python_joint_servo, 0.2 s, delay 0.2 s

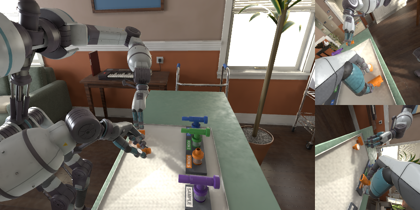R joints 22 49 -16 134 53 -52 -63, 561 -177 147, 71 0 -71, 0 100 0, 9, tips 21 37 153, 23 79 155, 9 55 79. L joints 103 59 -110 127 76 -35 -13, 479 98 96, 1 0 -100, -15 99 0, 42, tips 22 -27 153, 30 -89 154, 6 -89 154. Torso joints 485. Base. Camera 702 -713 592, -14 89 -43, 99 14 -3
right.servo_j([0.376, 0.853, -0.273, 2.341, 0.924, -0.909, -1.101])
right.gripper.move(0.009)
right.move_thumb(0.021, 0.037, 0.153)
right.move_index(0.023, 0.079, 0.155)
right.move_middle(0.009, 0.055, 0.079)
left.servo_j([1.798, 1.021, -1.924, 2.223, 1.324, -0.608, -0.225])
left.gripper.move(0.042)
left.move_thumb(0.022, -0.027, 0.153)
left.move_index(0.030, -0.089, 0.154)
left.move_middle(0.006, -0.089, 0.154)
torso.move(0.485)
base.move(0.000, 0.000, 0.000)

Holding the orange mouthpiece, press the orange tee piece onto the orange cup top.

right.gripper.move(0.000)
right.move_thumb(0.023, 0.054, 0.148)
right.move_index(0.027, 0.061, 0.149)
left.servo_j([1.776, 1.019, -1.926, 2.227, 1.285, -0.600, -0.202])
left.move_index(0.030, -0.089, 0.155)
